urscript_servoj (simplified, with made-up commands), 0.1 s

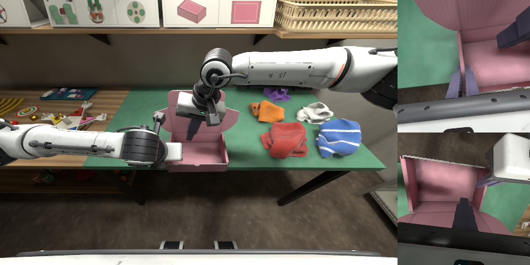R joints 100 20 -97 98 -84 68 -101, 453 32 914, 10 27 -96, -1 96 27, 0. L joints 76 37 -91 132 47 -93 95, 418 111 842, 47 0 -88, 1 -100 0, 9. Torso joints 313. Base. Head 0 49. Camera 148 0 1280, 66 0 -75, 0 -100 0
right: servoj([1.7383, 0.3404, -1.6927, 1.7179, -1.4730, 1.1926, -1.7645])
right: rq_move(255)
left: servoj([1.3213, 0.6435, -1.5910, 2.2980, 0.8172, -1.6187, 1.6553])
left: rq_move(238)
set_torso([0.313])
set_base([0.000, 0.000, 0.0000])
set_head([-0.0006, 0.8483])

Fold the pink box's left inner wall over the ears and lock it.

right: servoj([1.6920, 0.2367, -1.6797, 1.6212, -1.4824, 1.1284, -1.7572])
right: rq_move(254)
left: servoj([1.3191, 0.6466, -1.5914, 2.2960, 0.8170, -1.6125, 1.6529])
left: rq_move(254)
set_base([0.000, 0.000, 0.0002])
